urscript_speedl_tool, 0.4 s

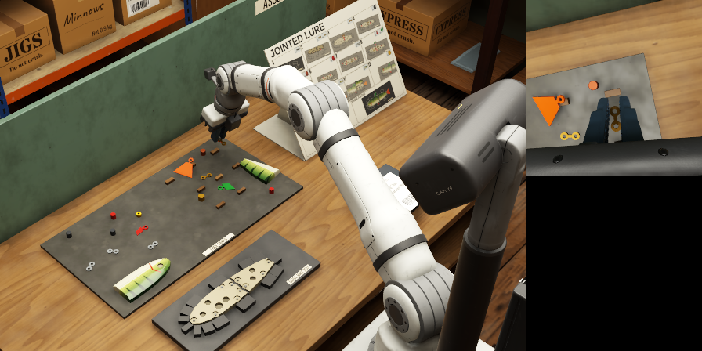R -110 1238 1573, -21 94 26, 78 0 63, 12. Base. Camera 1312, 0 66 75, 100 0 0

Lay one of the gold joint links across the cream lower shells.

speedl(in_tool([-0.230, -0.134, -0.102, -0.37, 0.01, 0.99]), a=5)
rq_move(232)
set_base([0.000, 0.000, 0.000])
